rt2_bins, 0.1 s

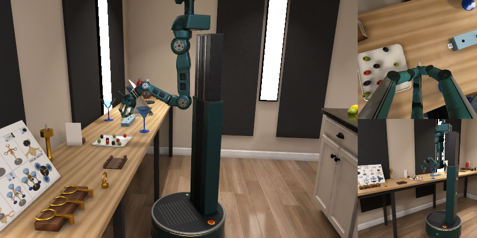R 400 -184 139, 29 -36 -89, -94 -28 -19, 0, tips 0 -5 151, 11 6 152, -4 3 152. Base. Camera 775 1612 593, -38 -89 -25, -92 39 1

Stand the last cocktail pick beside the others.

0 123 108 129 133 124 113 255 128 128 128 128 128 128 128 128 128 128 128 128
